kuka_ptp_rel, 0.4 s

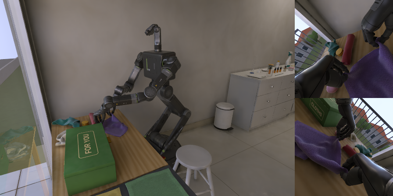R joints 26 15 -46 98 3 -75 41, 475 -50 751, 2 0 -100, 99 13 2, 0, tips 16 45 122, 20 61 126, 4 54 124, -12 51 122, -27 53 110. L joints 54 9 -41 46 63 -60 -48, 609 59 762, 1 -1 -100, -47 88 -1, 0, tips 16 -43 123, 25 -55 126, 3 -53 124, -13 -49 122, -27 -50 110. Torso joints 298. Base. Camera 1001 1274 1419, -53 -77 -35, -82 57 -1

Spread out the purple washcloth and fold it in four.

R: PTP_REL {A1 2.60, A2 -1.26, A3 0.45, A4 3.03, A5 -1.43, A6 -1.68, A7 -0.62}
R: SET_middle({middle_x -0.3, middle_y -1.1, middle_z 0.2})
L: PTP_REL {A1 -5.24, A2 8.93, A3 3.92, A4 16.37, A5 -0.33, A6 -0.38, A7 9.03}
L: SET_thumb({thumb_x 0.5, thumb_y -1.2, thumb_z 0.0})
L: SET_index({index_x -0.4, index_y 2.5, index_z -1.3})
L: SET_ring({ring_x 0.0, ring_y 0.9, ring_z 0.0})
